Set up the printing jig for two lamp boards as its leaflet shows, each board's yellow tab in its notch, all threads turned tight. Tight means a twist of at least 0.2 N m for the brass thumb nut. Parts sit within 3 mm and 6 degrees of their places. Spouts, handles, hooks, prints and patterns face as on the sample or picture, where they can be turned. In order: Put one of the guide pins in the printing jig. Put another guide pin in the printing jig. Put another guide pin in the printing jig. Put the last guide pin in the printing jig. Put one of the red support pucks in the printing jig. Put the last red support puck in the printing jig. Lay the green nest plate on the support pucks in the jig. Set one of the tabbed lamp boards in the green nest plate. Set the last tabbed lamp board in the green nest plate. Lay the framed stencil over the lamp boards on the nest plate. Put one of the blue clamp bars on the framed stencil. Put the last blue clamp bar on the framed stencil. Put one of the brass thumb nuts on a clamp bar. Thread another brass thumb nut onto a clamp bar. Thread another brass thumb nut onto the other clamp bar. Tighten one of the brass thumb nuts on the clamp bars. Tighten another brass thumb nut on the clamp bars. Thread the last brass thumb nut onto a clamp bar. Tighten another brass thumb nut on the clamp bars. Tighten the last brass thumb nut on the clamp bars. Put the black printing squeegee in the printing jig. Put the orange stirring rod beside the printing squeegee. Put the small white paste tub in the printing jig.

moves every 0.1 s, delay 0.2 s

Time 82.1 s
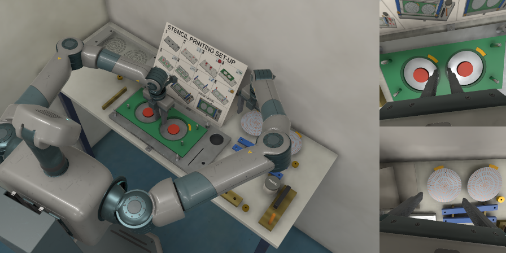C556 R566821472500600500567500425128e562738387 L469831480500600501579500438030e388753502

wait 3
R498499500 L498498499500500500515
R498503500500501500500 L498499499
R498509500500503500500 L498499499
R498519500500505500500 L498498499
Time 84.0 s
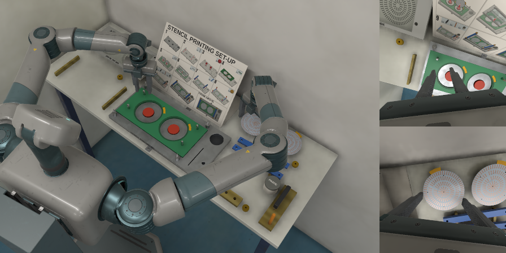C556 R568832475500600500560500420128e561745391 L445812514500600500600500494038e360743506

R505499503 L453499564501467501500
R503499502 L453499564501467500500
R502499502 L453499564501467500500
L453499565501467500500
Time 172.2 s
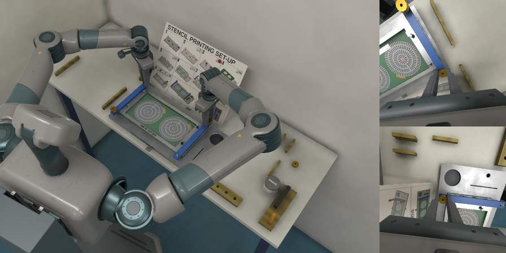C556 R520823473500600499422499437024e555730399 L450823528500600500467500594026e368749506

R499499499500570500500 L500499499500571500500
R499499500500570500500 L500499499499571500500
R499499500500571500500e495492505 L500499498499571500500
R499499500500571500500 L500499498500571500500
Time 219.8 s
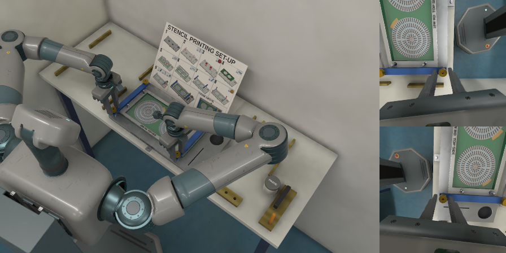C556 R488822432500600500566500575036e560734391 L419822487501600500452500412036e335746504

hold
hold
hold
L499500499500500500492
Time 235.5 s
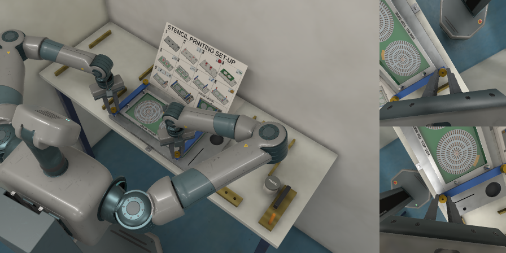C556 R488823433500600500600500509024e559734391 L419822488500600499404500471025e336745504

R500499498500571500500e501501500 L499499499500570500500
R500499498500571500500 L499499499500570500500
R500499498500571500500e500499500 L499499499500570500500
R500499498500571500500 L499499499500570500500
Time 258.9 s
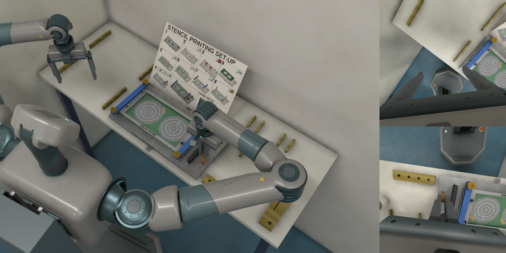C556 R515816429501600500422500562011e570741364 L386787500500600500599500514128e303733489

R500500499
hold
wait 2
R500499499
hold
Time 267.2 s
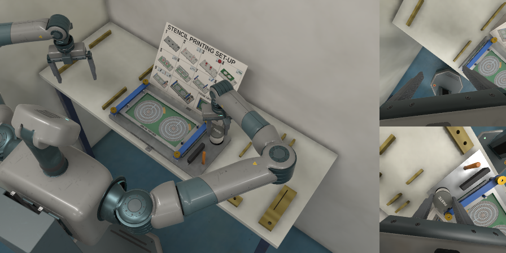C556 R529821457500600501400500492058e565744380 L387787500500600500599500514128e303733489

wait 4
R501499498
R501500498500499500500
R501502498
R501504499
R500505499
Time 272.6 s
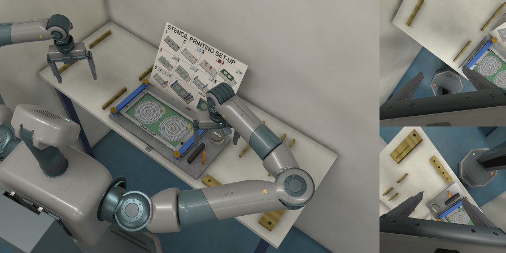C556 R524787424500600500400500491128e570731353 L387787500500600500599500514128e303733489

hold
hold
hold
hold
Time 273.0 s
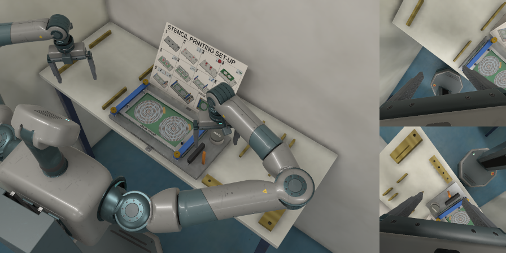C556 R524787424500600500400500491128e570731353 L387787500500600500599500514128e303733489

done
